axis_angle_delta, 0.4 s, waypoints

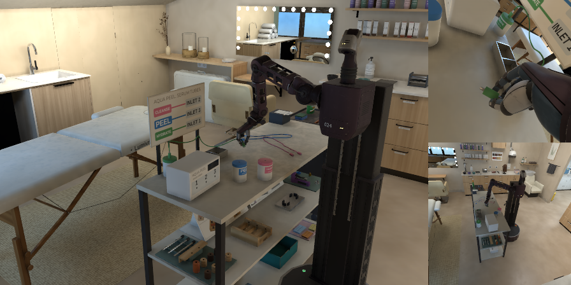R 53 -548 965, 2 4 -100, 81 -59 -1, 5, tips 14 29 104, 20 51 105, 1 43 105, -8 35 47, -18 35 42. Base. Camera 1575 700 1713, -67 -65 -35, -69 72 0

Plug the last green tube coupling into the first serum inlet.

position: 2.4 2.6 6.9; rotation: 0.60 -0.21 0.77 23.1; gripper: 0.0; thumb: 0.2 1.9 -0.7; index: -0.1 -1.0 -0.4; middle: 0.3 -0.9 -0.5; ring: 0.0 0.1 -0.1; little: 0.1 -0.1 0.0
base: 0.0 0.0 0.0
